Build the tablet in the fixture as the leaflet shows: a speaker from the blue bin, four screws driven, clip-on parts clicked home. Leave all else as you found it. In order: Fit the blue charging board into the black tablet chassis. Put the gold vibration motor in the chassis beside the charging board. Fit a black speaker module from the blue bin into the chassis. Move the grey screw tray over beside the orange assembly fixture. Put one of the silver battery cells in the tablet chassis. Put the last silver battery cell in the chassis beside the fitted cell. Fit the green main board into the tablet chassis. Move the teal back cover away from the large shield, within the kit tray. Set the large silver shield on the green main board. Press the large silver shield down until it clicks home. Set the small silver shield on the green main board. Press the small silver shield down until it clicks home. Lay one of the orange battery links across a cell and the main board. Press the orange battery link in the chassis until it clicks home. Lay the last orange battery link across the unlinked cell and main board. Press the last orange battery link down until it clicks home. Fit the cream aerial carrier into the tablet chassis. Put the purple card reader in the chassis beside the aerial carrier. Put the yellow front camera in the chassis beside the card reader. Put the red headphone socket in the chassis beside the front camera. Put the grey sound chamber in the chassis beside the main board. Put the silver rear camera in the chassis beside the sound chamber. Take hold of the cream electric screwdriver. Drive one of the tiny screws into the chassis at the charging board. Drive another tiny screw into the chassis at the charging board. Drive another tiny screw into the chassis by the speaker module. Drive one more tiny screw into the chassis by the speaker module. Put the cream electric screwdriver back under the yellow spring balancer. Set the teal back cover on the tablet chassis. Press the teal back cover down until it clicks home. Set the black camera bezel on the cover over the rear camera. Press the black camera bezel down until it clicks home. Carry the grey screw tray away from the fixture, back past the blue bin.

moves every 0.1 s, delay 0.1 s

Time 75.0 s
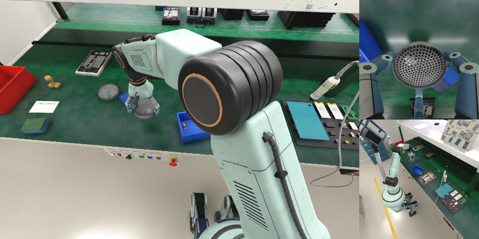C558 R466631352500600500419500559104t500440647i554531647m450529647e516538288 E505558

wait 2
B500499500
B500496500
B500492500
B500489500
B500485500
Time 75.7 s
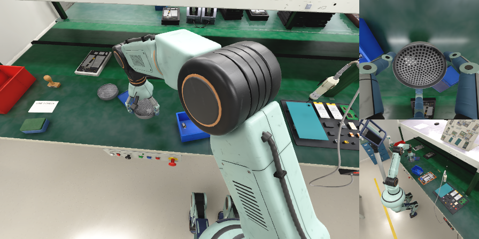C558 R466631352500600500419500559104t500440647i554531647m450529647e516538288 E505558

B500481500
B500478500
B500475500
B500472500
B500470500
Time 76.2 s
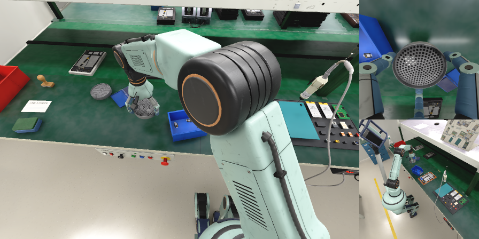C558 R466631352500600500419500559104t500440647i554531647m450529647e516538288 E505558

B499468500
B499466500
B500464500
B500463500
B500462500
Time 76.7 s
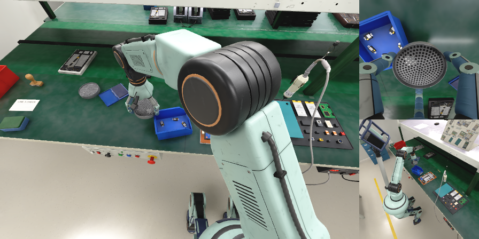C558 R466631352500600500419500559104t500440647i554531647m450529647e516538288 E505558

B500461500
B500461500
B500463500
B500463501
B500464501
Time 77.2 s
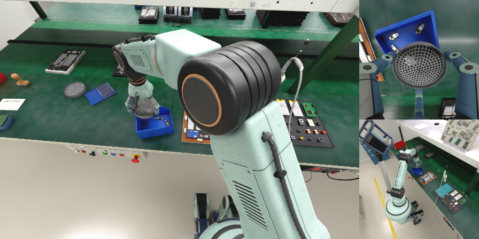C558 R466631352500600500419500559104t500440647i554531647m450529647e516538288 E505558

B499465500
B499468500
B500470500
B500473500
B500475500
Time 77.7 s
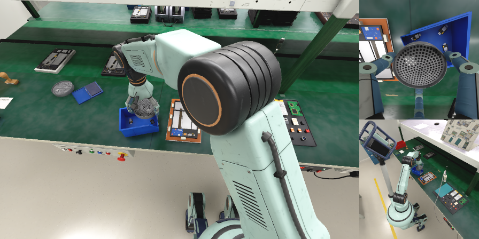C558 R466631352500600500419500559104t500440647i554531647m450529647e516538288 E505558

B500479500
B500482500
B500486500
B500489500
B500493500
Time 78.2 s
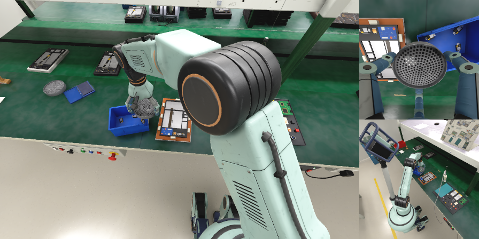C558 R466631352500600500419500559104t500440647i554531647m450529647e516538288 E505558

hold
hold
hold
hold
hold
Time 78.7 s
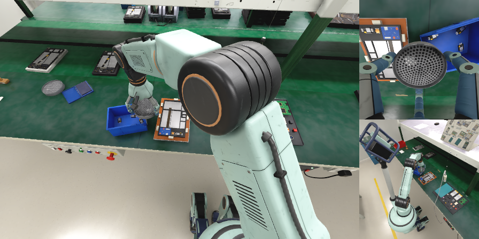C558 R466631352500600500419500559104t500440647i554531647m450529647e516538288 E505558

R503486499
R509473498
R524474493
R539485489
R546496488
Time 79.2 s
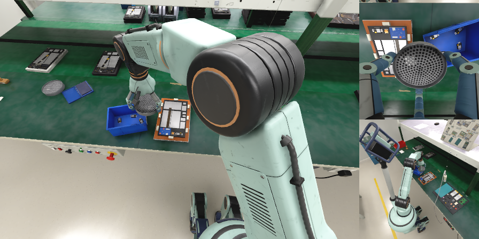C558 R471623351500600500419500559104t500440647i554531647m450529647e521532285 E505558

R547504487
R547509487
R547509487
R548509487
R548510487
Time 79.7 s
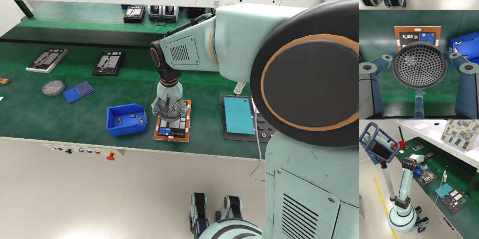C558 R496625343499600500419499559104t500440647i554531647m450529647e535521276 E505558

R548510487i486491500
R548510487
R547511487
R545515487
R537523490
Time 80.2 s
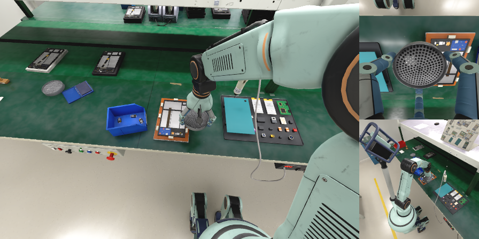C558 R523631335499600500419499559104t500440647i555531647m451529647e545516270 E505558

R528533493
R515541496
R505543499
R500535500
R500523500
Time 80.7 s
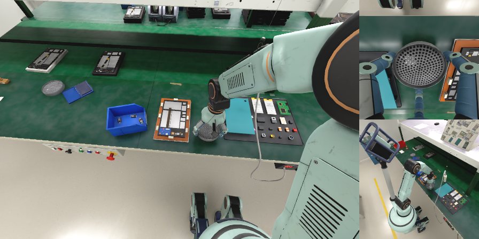C558 R535649332499600500419500559104t500439647i555531647m451529647e547520277 E505558

R500513499m515490499
R500508499
hold
R500502500t500509500i489494501m511492500
Rt500503500i496498500m504497500
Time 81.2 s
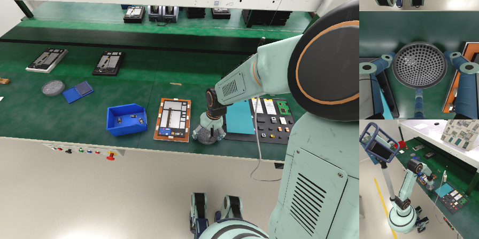C558 R535656332500600500419500559104t500439647i555531647m451528647e546523282 E505558

Rt500499500i501501500m499501500
Rt500497500i503502500m497502500
Rt500495500i504502500m496503500
Rt500493500i506504500m491506500
Rt500495500i503502500m490506500
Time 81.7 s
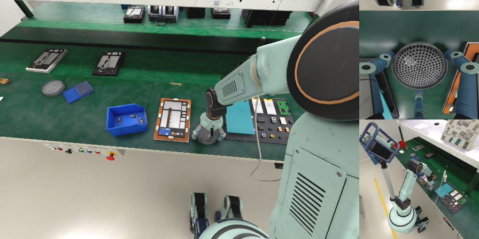C558 R535656331500600500419500559111t500436647i558533647m448530647e546523282 E505558

Rt500498500i499500500m494503500
Ri498499500m499500500
hold
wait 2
R500497500
R500493500
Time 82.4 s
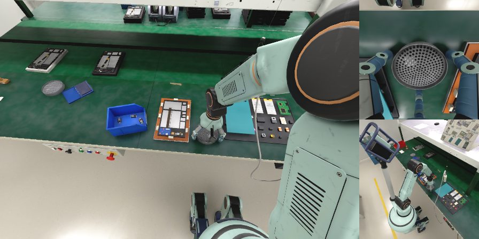C558 R535657332500600500419500559122t500431647i559534647m440534647e546524282 E505558

R500487500
R500482500
R500480500
R500482500
R500486500
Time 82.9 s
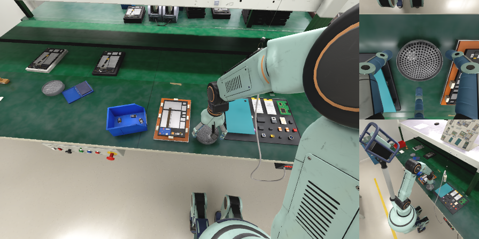C558 R535649332500600500419500559122t500431647i559534647m440534647e547520277 E505558

R500489500
R500493500
hold
hold
hold
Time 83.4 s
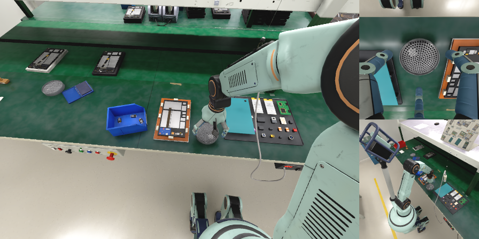C558 R535644331500600500419500559122t500431647i559534647m440534647e548518274 E505558

hold
R502486497500499500500t500512500i490495500m510494500
R505471494500498500500
R510458486500497500500t500510500i491495500m510495500
R515450479500496500500t500505500i491494500m510494500
R518446475500495500500t500503500i490494500m510494500
